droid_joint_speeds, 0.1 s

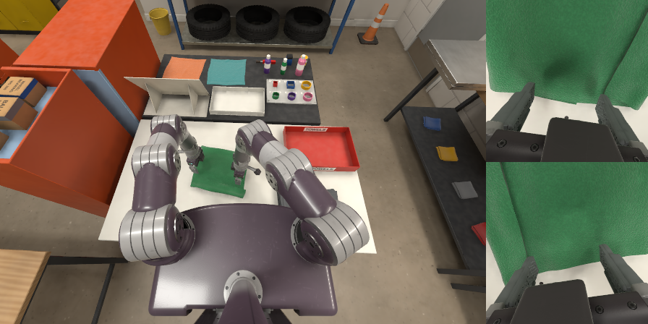R joints -29 91 5 73 2 6 -51, 425 17 44, 7 4 -100, 98 -20 6, 93. L joints 8 88 13 63 1 13 -111, 489 247 46, 6 0 -100, -98 21 -6, 93. Torso joints 957. Base. Head 0 63. Camera 7 2 1013, 45 0 -89, 0 -100 0

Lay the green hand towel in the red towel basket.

[0.00, 0.20, -0.05, -0.21, -0.09, 0.10, 0.10, 0.01, -0.01, 0.22, -0.07, -0.21, -0.01, 0.05, 0.02, 0.02, 0.000, 0.000, 0.000, 0.00, 0.00, 0.00]
